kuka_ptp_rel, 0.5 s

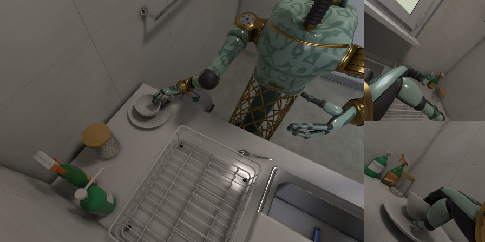R joints 74 5 -30 108 30 98 57, 355 -414 42, 68 -31 -67, 45 -54 71, 28, tips 12 19 105, 18 59 105, 4 60 105. L joints 133 75 58 138 63 12 -46, 366 59 354, 1 -99 -11, -99 -3 14, 81, tips 13 10 103, 18 -89 104, 3 -89 105. Torso joints 693. Camera 735 -46 751, -43 -28 -86, -51 86 -2

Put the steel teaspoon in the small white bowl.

R: PTP_REL {A1 4.81, A2 -0.88, A3 -1.71, A4 11.46, A5 -1.34, A6 5.75, A7 3.89}
R: GRIP(28.2)
